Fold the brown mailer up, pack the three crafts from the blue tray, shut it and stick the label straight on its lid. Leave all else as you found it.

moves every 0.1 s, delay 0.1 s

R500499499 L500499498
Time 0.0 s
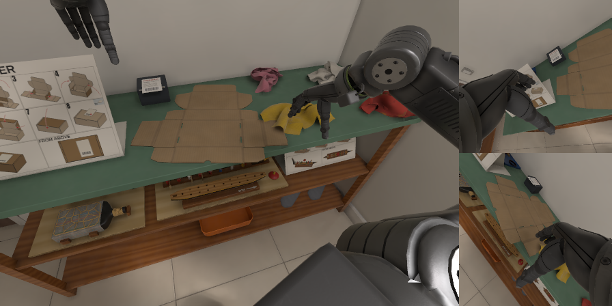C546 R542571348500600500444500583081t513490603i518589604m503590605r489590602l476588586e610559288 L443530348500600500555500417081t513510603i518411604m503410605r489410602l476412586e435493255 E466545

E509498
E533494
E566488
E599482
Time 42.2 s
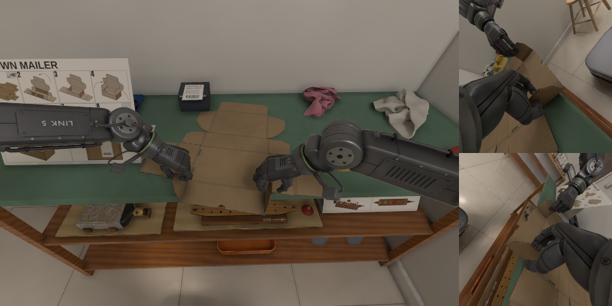C546 R523604326502599514401500517026t513520604i517559605m503558605r489558602l476560592e609564282 L464608337503599514401500516000t515471591i517458591m505462552r491464547l482465543e394533290 E498545

Rt500503500i500496500m500495500r500495500l500495500
Ri500496500m500495500r500495500l500495500
R500501499t500503500i500496500m500495500r500495500l501494500
Rt500503500i500496500m500495500r500495500l501494500
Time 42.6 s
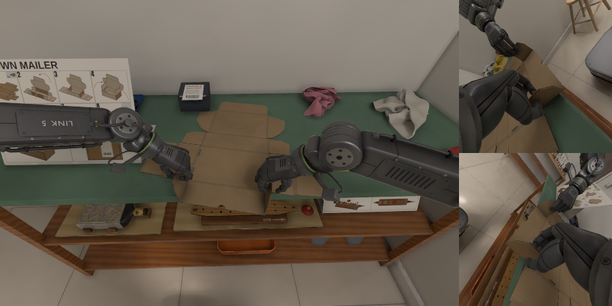C546 R523604326502599514401500517018t513523604i517554605m503553605r489553602l476555592e609564282 L464608337502599514401500516000t515471591i517458591m505462552r491464547l482465543e394533290 E498545

Rt500503500i500496500m500495500r500495500l500494500
Rt500504500i500496500m500495500r500495500l500495500
Ri500496500m500495500r500495500l500495500
Rt499504500i500496500m500495500r500495500l500496500
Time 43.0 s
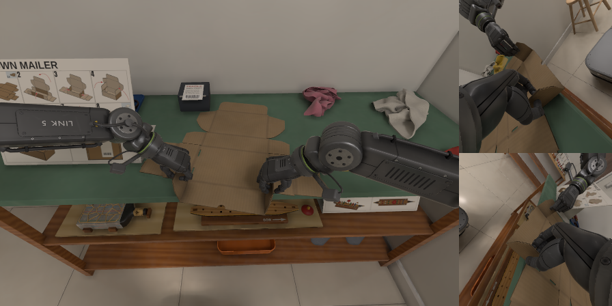C546 R523605325502599514401500517009t513526604i517550605m503547605r489547602l477548592e610564282 L464608337503599514401500516000t515471591i517458591m505462552r491464547l482465543e394533290 E498545

Rt499504500i500495500m500496500
R500500499t500504500i500495500
R502500497i500495500 L503500495
R505500494500499500500t501506498i500498498m500497498r500496500l500496500 L505499491500498500500e499501499
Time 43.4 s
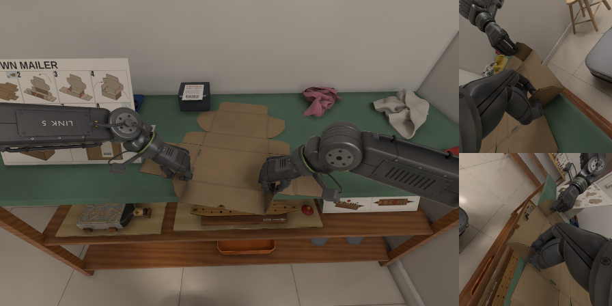C546 R523605325502599514401500517002t513529605i517544606m503543606r489543602l477544592e610564282 L465608337503599514401500516000t515471591i517458591m505462552r491464547l482465543e394533290 E498545

R509500490500497500500t501512495i500496497m500495497 L509499485500497500500e497500497
R512500488500496500500t502517493i499494496m501494497 L511499481500496500500e496499496
R513499488500495500500r501496498 L512499477500495500500e497497496
R513499488500494500500 L511500475500494500500e496496495
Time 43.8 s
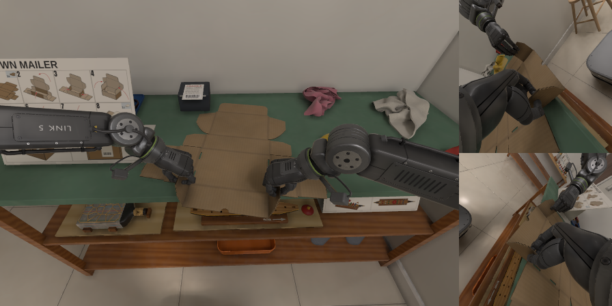C546 R526604323502599514401500514000t513531604i517543604m503542605r489541603l476541592e612564279 L467608333502599514401500513000t515471591i517459591m505461552r491464547l482465543e393532289 E498545

R512499490500494500500 L510500475500493500500e496497495
R510499491500493500500 L508500477500493500500e496497495
R508499493500494500500 L507499480500494500500e497497496
R506499495499495500500 L506499483500495500500e498497497
